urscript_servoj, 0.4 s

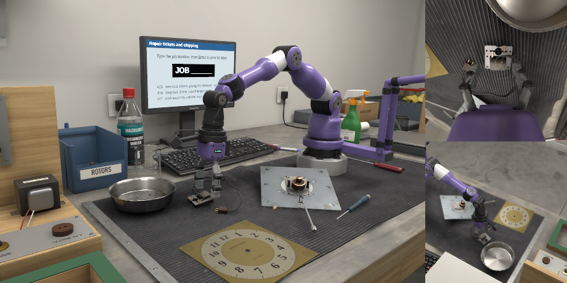R joints -1 52 66 0 57 8, 450 8 32, 10 0 -100, -13 -99 -1, 62. Camera 901 606 315, -60 -77 -22, -79 61 1
servoj([-0.0182, 0.9029, 1.1435, 0.0039, 0.9972, 0.1453])
rq_move(62)

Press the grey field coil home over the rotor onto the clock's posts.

servoj([-0.0191, 0.9754, 1.0109, 0.0181, 1.1190, 0.2032])
